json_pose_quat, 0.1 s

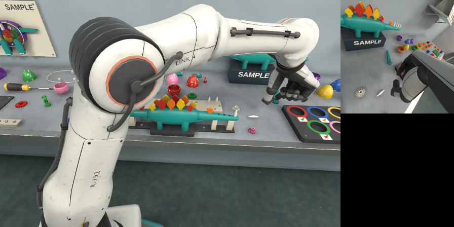R 389 -604 74, 9 6 -99, 36 -93 -2, 6, tips 24 47 155, 25 87 157, 9 61 106, -14 57 94, -30 55 85. Base. Camera -119 -170 491, 75 -10 -65, -12 -99 1
{"arm": {"position": [0.389, -0.604, 0.074], "rotation": [0.020, -0.982, -0.181, -0.049], "gripper": 0.006, "thumb": [0.024, 0.047, 0.155], "index": [0.025, 0.087, 0.157], "middle": [0.009, 0.061, 0.106], "ring": [-0.014, 0.057, 0.094], "little": [-0.030, 0.055, 0.085]}, "base": [0.000, 0.000, 0.000]}

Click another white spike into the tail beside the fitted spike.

{"arm": {"position": [0.390, -0.598, 0.074], "rotation": [0.012, -0.997, -0.058, -0.058], "thumb": [0.024, 0.046, 0.155], "index": [0.025, 0.086, 0.157], "ring": [-0.014, 0.058, 0.094], "little": [-0.030, 0.056, 0.085]}}
